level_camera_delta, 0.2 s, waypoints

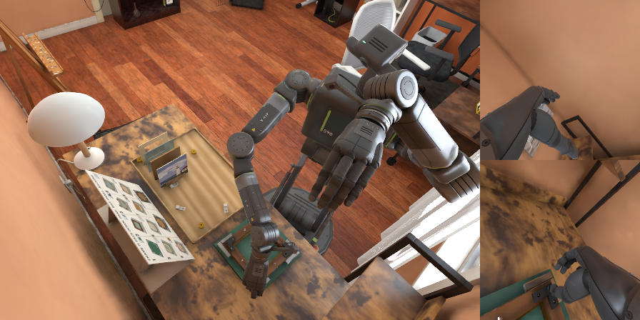R 151 1074 249, 1 100 1, -18 1 -98, 29, tips 15 26 125, 24 69 126, 6 70 125, -10 40 66, -22 39 60. L 186 435 266, -33 81 -49, 45 59 67, 96, tips 15 12 123, 21 -106 124, 4 -106 125, -13 -107 122, -28 -104 102. Base. Camera 1145, 7 81 59, 100 -8 0

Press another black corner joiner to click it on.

R481485520499500500501t501500500i500500500m500500500r499500500l501500500 L500500498 B500500500
